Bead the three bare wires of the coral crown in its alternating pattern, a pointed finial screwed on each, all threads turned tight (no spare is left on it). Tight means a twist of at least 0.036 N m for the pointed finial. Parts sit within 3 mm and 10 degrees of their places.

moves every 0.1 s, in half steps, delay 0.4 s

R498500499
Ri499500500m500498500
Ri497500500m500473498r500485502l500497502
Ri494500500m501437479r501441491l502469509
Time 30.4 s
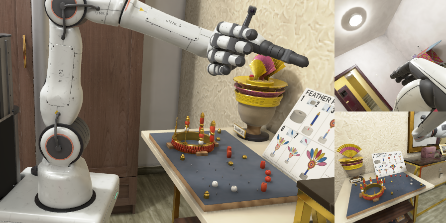C515 R551513425555506417420474445136t521485675i530648677m506649678r482650673l460647646e440501497

Ri493500499m502423446r502417458l509424494
Rm503446439r503431425l510414454
Rm502478458r502469435l506447436
Rl501487452
Rm500499491r501500492l499502479
Ri500501500m500500493r501500497l501501493
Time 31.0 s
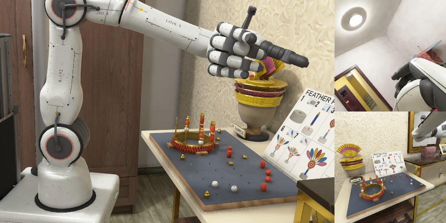C515 R551514425555506417420474445103t521484675i523645677m507572639r484572646l466587649e440501497

R499500502498498503500t500506501i500496500l501500495
R498502503497494508500t500511501i500490500
R496506505497490510500t500513501i500488500
R496508505496488512500t500513500i500489500
R498510506495486516500t500512500i500488500
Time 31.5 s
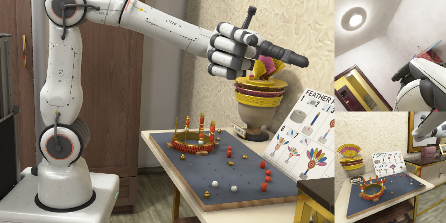C515 R551514425556506417421473445095t521486676i522642678m509562606r486557594l469555586e440501497

R497512508496484519500t499512500i499488500
R497516510495480521500t500513500i500489500
R496518512492476524500t500512500i500489494
R497520515491476526500t500510499i500488488
R497522515491476526500t500509494i501488481
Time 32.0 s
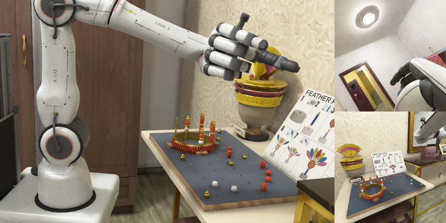C515 R552517427564511424433460438064t521507677i522622678m509562605r486557594l469555584e431502497

R498526516491474526500t500510486i502489484
R499526519491474526500t501508483i502490491
R498526520491474526500t500503491i501490498
R499528519491476526500t502506491i501495500
R500530520491476526500t502511495i501496500
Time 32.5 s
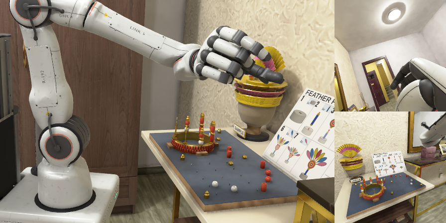C515 R552522431574521436456444430038t522523673i522602662m509562605r486557594l469555584e419503498

R502524518494480523500t502511495
R500512510496488512500t501508499i500498500
hold
Rt500501500
Rt500501500
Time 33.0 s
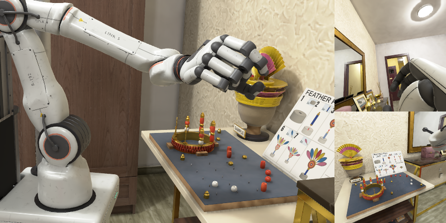C515 R553531438580535452488431429019t524537655i525592657m509562605r486557594l469555584e404508501

Rt500499499i500497499
R508506506499496504500t500501500i500499500
R523514516497490510500
R536524529497482518500
R545532537496476522500
R546538543495474524500
